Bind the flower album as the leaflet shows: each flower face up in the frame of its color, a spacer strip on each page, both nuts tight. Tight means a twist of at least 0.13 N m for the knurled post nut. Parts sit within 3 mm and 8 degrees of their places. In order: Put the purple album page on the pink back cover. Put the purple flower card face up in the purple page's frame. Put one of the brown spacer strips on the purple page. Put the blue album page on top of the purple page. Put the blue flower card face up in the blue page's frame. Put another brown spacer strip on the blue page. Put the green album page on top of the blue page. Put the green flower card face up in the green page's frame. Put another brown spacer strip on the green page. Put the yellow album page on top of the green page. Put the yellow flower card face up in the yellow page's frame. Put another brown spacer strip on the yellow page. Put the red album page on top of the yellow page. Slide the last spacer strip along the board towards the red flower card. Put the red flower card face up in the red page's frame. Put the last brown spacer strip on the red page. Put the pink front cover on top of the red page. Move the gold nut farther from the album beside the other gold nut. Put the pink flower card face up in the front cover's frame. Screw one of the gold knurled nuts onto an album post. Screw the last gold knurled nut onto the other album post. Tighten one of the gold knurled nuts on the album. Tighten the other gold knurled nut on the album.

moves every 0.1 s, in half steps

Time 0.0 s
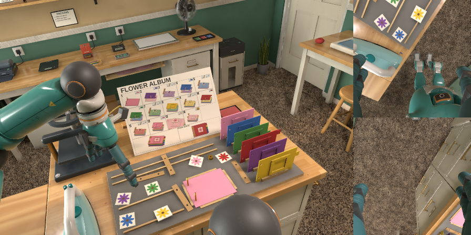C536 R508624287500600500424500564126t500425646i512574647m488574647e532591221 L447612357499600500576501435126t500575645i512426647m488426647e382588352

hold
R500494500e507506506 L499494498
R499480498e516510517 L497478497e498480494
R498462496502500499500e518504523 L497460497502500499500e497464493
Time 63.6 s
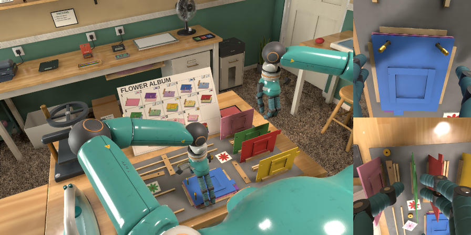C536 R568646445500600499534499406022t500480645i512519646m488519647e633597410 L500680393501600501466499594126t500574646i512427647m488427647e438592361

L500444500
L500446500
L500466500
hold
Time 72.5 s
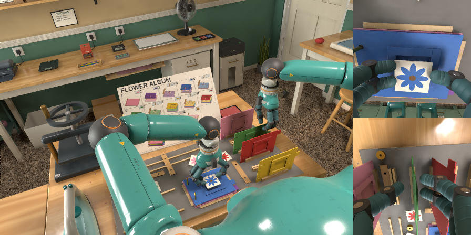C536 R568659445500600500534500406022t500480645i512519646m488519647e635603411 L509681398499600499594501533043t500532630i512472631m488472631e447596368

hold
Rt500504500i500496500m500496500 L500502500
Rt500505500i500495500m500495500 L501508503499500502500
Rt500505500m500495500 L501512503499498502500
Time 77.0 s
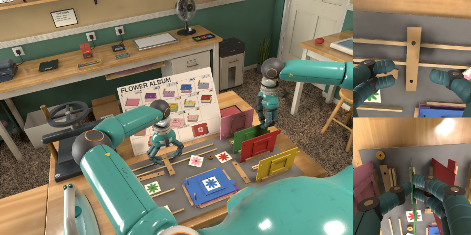C536 R568659445500600500534500406000t500493644i512506646m488506646e635603410 L470679425498600499594502535044t500531630i512470632m488470632e437601363

L500534500500498500500t500491499i500506499m500509499
L500530500t500494499i500506499m500506499
L500522500i500504500m500504500
L498514499t500499500i500503500m500502500
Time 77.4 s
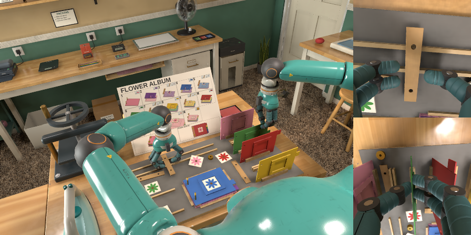C536 R568659445500600500534500406000t500493644i512506646m488506646e635603411 L471685425498600499593502536030t500524629i512477631m488477631e437604363

L498510499
Lt500501500i500502499m500502499
Lt500499500i500501500m500500499
hold
Lm500499500
Lt500496500i500504500m500504500
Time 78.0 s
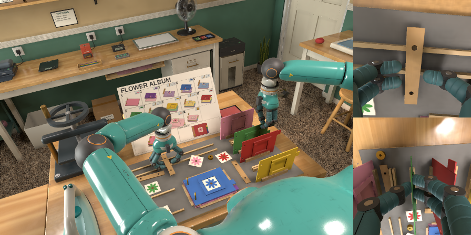C536 R568659445500600500534500406000t500493644i512506646m488506646e635603410 L470686425498600499593502536027t500523629i512479631m488479630e437605363

Lt500495500i500505500
Li500505500m500505500
Lt500497500i500505500m500505500
Lt500497500
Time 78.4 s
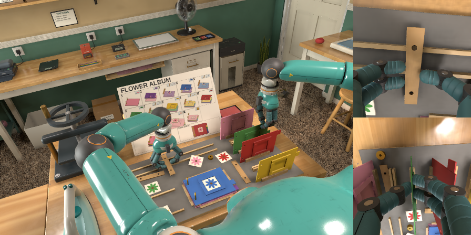C536 R568659445500600500534500406000t500493644i512506646m488506646e635603410 L470686425498600499593502536018t500518630i512484631m488483630e437605363

Lt500497500
Lt500501499m500499500
Lt500500498i500502498m500501499
hold
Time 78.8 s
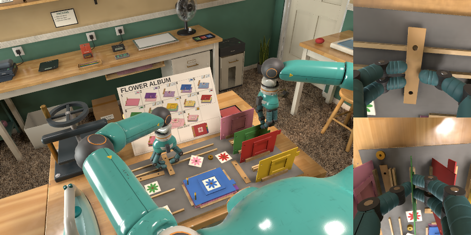C536 R568660445500600500534500406000t500493644i512506646m488506646e635603410 L470686425498600499593502536015t500518629i512486630m488485630e437605363

Lt500498499i500503499m500503499
Li500502500m500502500
hold
hold
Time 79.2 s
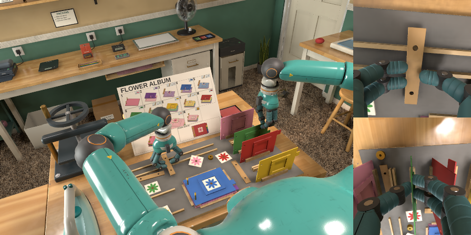C536 R568659445500600500534500406000t500493644i512506646m488506646e635603410 L470686425498600499593502536014t500518629i512487630m488486630e437605363

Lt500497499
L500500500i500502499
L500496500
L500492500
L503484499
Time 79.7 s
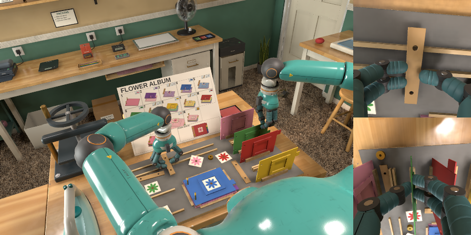C536 R568660445500600500534500406000t500493644i512506646m488506646e635603411 L470685425498600499593502536014t500517629i512486630m488486630e437605363

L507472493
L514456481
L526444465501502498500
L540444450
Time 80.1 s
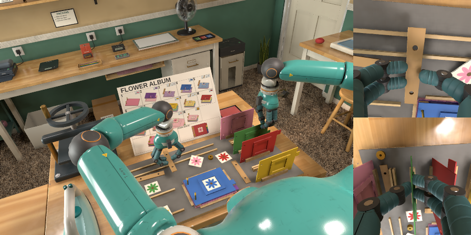C536 R568659445500600500534500406000t500493644i512506646m488506646e635603410 L474677421499600499593501536014t500517629i512486630m488486630e435599361

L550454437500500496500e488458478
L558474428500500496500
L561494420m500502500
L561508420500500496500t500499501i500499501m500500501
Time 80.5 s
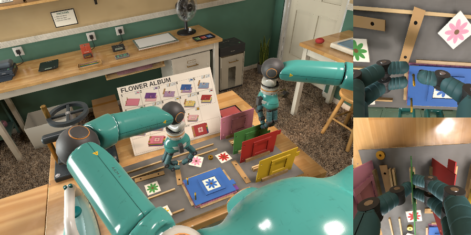C536 R568660445500600500534500406000t500493644i512506646m488506646e635603411 L486670406501600500594499535010t500515628i512488630m488487630e432592357

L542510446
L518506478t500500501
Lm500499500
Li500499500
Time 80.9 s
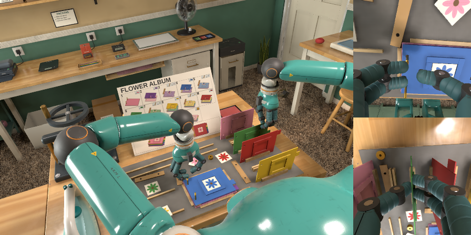C536 R568659445500600500534500406000t500493644i512506646m488506646e635603411 L491672399502600501593498536010t500515629i512487630m488487631e432592356

L494502506502504501500t500508500i500491500m500491500
L486506519502510504500
L473514540504518505500
L461522560507528507500
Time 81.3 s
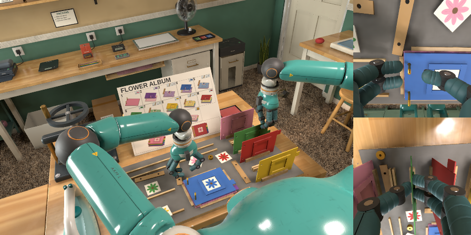C536 R568659445500600500534500406000t500493644i512506646m488506646e635603411 L489672402501600502595499531024t500521629i512480630m488480631e432593357

L457522563506530509500
L466516547505522508500
L479510530504514505500
hold
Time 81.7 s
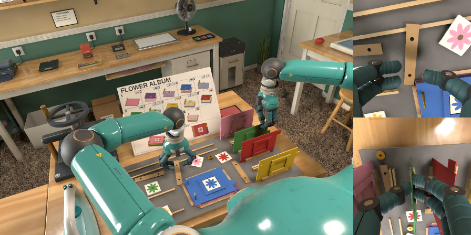C536 R568659445500600500534500406000t500493644i512506646m488506646e635603411 L481677414497600506599503512027t500523629i512478631m488478631e433597359

hold
hold
L499508502
L496520502
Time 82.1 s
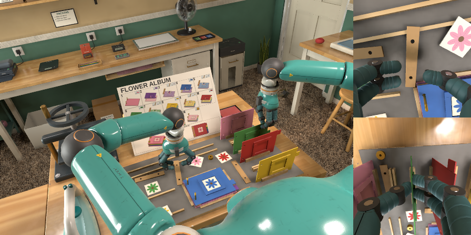C536 R568659445500600500534500406000t500493644i512506646m488506646e635603411 L481677414496600507599503511027t500523629i512478631m488478631e433597359

L496532502
L498536503499500502500
L499534502
L499526502
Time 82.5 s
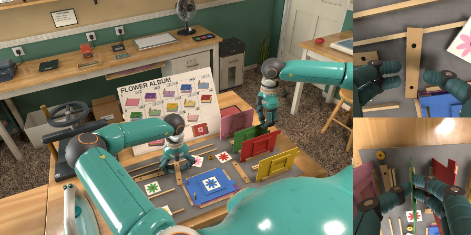C536 R568660445500600500534500406000t500493644i512506646m488506646e635603411 L480684415495600506599504511027t500523629i512478631m488478631e434601360

L499516502
L499510502
hold
hold
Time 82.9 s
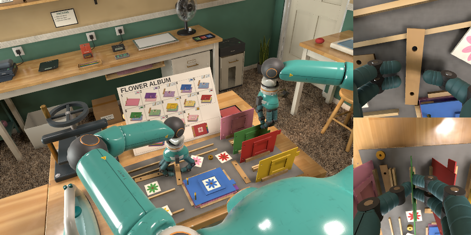C536 R568659445500600500534500406000t500493644i512506646m488506646e635603411 L480687415495600506599504511027t500523629i512478631m488478631e434603361

hold
Lt500494500i500505500m500505499
L500498500
Li500505500m500505500
Lt500497500i500505500m500505500
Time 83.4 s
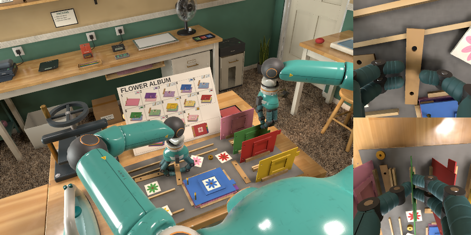C536 R568659445500600500534500406000t500493644i512506646m488506646e635603411 L480687415496600506599504511018t500517629i512483630m488483630e434603361

hold
Lt500498500
Lt500500499i500501499
Li500502499m500501499
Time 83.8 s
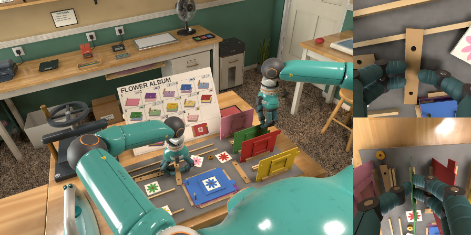C536 R568659445500600500534500406000t500493644i512506646m488506646e635603411 L480687415495600506599504511014t500516630i512485631m488485631e434603361

Lt500498499i500503499m500503499
Lt500498499
hold
hold
L500496500
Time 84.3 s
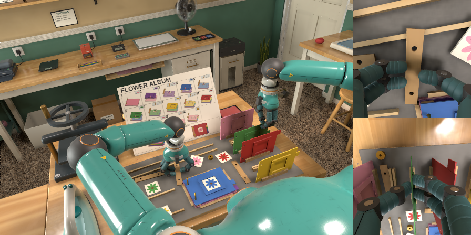C536 R568659445500600500534500406000t500493644i512506646m488506646e635603411 L480687415496600506599504511014t500517629i512486631m488486631e434603361

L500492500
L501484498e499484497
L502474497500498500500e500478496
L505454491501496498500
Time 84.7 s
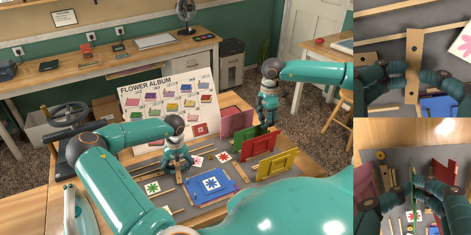C536 R568660445500600500534500406000t500493644i512506646m488506646e635603411 L480684414495600506599504512014t500517629i512486631m488486631e434600360

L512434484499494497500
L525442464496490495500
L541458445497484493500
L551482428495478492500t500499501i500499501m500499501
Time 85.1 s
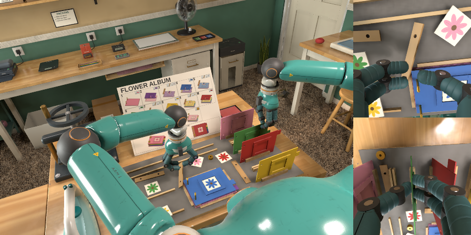C536 R568660445500600500534500406000t500493644i512506646m488506646e635603411 L485672407498600505598501519010t500515628i512488630m488488630e432593357

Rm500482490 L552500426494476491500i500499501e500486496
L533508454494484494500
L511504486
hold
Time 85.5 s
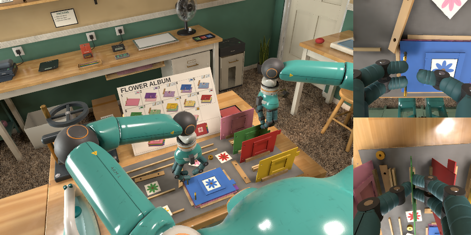C536 R568660445500600500534500406000t500493644i512506646m488506646e635603411 L493672397502600502595498531011t500515629i512487631m488487631e432591356

L500500500500500500500t500501500i500498500m500498500
L494500506500504500500t500510500i500490500m500490500
L488500516499512502500i500489500m500489500
L477500530498522503500t500508500i500492500
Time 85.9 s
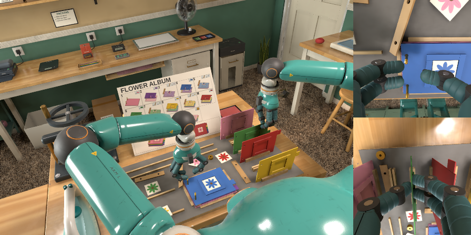C536 R568659445500600500534500406000t500493644i512506646m488506646e635603411 L492672398502600502596498529020t500519629i512482631m488482631e432592356

L467502543498530503500m500496500
L462516547498532503500
L464536544498532503500
L473550533498524503500
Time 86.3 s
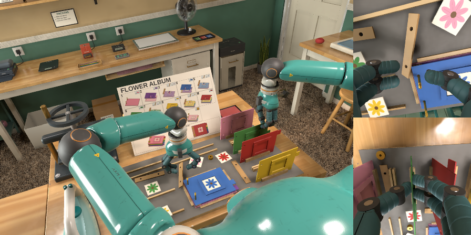C536 R568659445500600500534500406000t500493644i512506646m488506646e635603411 L485674407500600500600500508032t500525629i512476631m488476631e432597358

L484552518501514503500
L492546509502506501500
L498536503
L500522500
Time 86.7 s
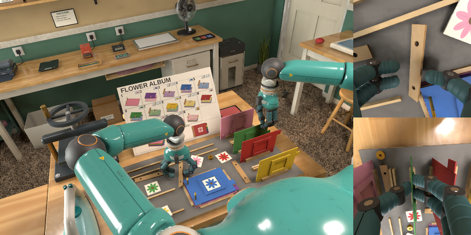C536 R568659445500600500534500406000t500493644i512506646m488506646e635603411 L482685410498600500600502498032t500525629i512476631m488476631e433603360

L500514500
L496506500
L488502500
L484500499
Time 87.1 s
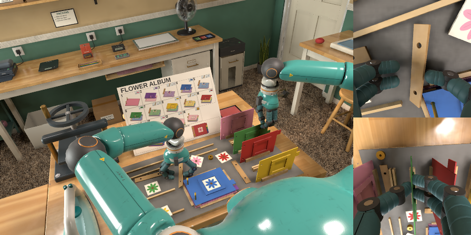C536 R568659445500600500534500406000t500493644i512506646m488506646e635603411 L481687410498600500600502498032t500525629i512476631m488476631e432604360

L484500499
L484500499
L481500500
Le498492496
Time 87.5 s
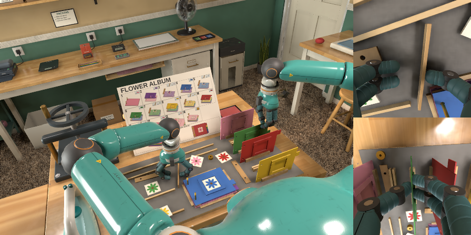C536 R568659445500600500534500406000t500493644i512506646m488506646e635603411 L477687410498600500600502498032t500525629i512476631m488476631e430604358

hold
L509498501
L519498500
L516498501
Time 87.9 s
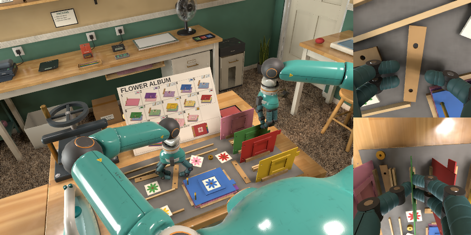C536 R568659445500600500534500406000t500493644i512506646m488506646e635603411 L478687410498600500600502498032t500525629i512476631m488476631e432603359

hold
hold
hold
L494502501500504500500
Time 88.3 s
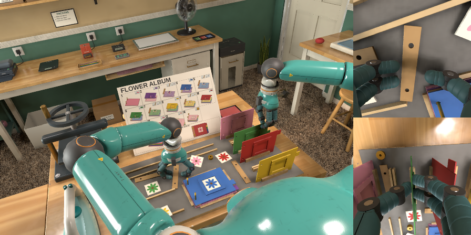C536 R568659445500600500534500406000t500493644i512506646m488506646e635603411 L479687410498600500600502498032t500525629i512476631m488476631e432603359

L491506504497508501500
L492506502497508501500
L497506501
hold
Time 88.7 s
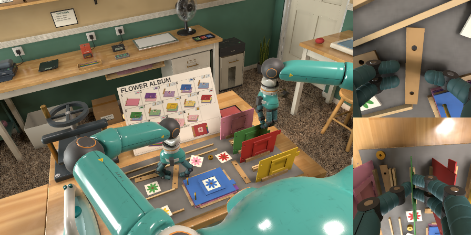C536 R568659445500600500534500406000t500493644i512506646m488506646e635603411 L478688411498600499600502493032t500525629i512476631m488476631e432603359

hold
hold
Lt500489500i500509500m500509500
L500502500t500487500i500512500m500512500
Lt500494500i500506500m500506500
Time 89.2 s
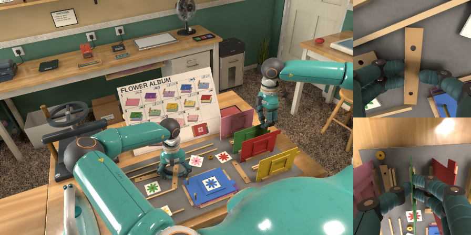C536 R568659445500600500534500406000t500493644i512506646m488506646e635603411 L478688411498600499600502493015t500516630i512484631m488484631e432604360

Lt500499499i500500499m500500499
Lt500499498i500500498m500500498
hold
Lt500498499i500502499m500502499
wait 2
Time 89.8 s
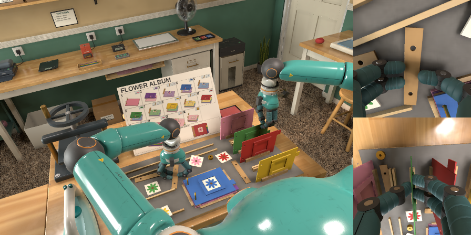C536 R568659445500600500534500406000t500493644i512506646m488506646e635603411 L478688411498600499600502494015t500516628i512484630m488484630e432604360

hold
L500498500
L500494500
L500488500
L500484500t500498500
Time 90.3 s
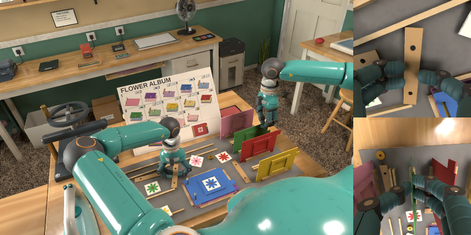C536 R568659445500600500534500406000t500493644i512506646m488506646e635603411 L478687411498600499600502494015t500516628i512484630m488484630e432603359

L500486500i500501500
L500492500m500502499
L499496502i500502500
Lt500498499
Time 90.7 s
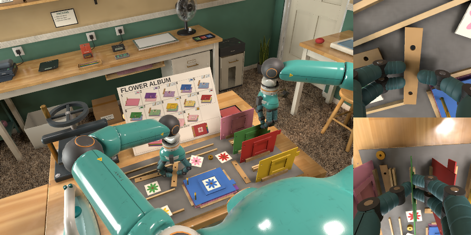C536 R568659445500600500534500406000t500493644i512506646m488506646e635603411 L478685411498600499600502493014t500515629i512484630m488484630e432602359

hold
hold
L506484494501496498500
L512464488501492498500
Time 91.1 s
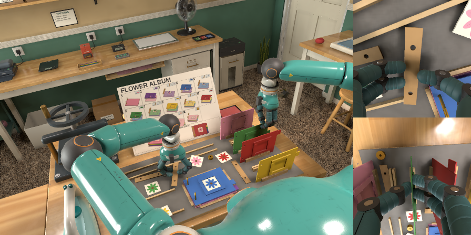C536 R568660445500600500534500406000t500493644i512506646m488506646e635603411 L478683410499600499600501496014t500515629i512484630m488484630e431601359

L517444484501488498500i500501500m500502500
L524436477501486498500
L534448467501478498500
L542468458499472497500
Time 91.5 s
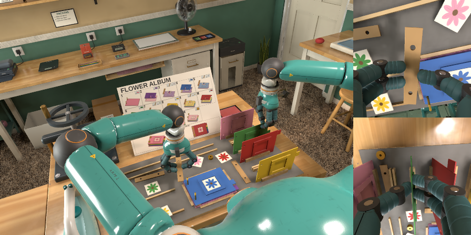C536 R568659445500600500534500406000t500493644i512506646m488506646e635603411 L484671404500600500600500509014t500515629i512484631m488484630e431594356

L551492452500466496500m500502499
L552506450501466494500e506486501
L543516456500472496500
L531518469499478497500
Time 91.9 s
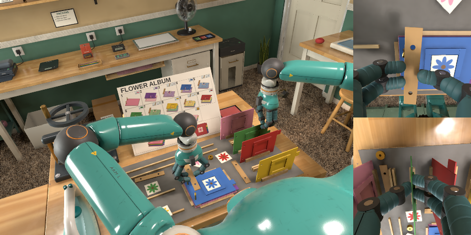C536 R568660445500600500534500406000t500493644i512506646m488506646e635603411 L494673395503600501595497531014t500515629i512484631m488484630e432591356

L517512484t500499500
hold
hold
hold
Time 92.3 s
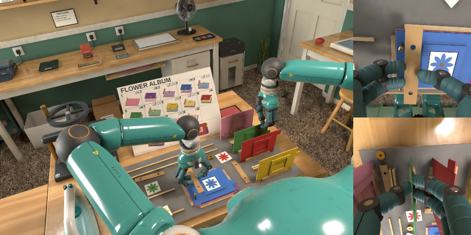C536 R568659445500600500534500406000t500493644i512506646m488506646e635603411 L496674394503600501594497534014t500516630i512484631m488484630e433592357

L494502494
L487506487
L485506486
L487506487
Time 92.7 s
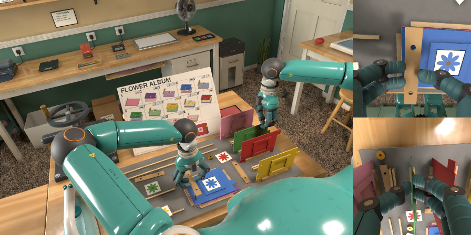C536 R568659445500600500534500406000t500493644i512506646m488506646e635603411 L493675391503600501594497534014t500516630i512484631m488484630e431592355

L492504490
L496502495
L498502499
L500506500
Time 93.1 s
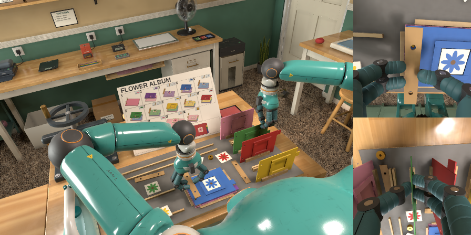C536 R568659445500600500534500406000t500493644i512506646m488506646e635603411 L492675390503600501594497534014t500516630i512484631m488484630e429593354

L500508500
L500508500
L500508500
L500510500
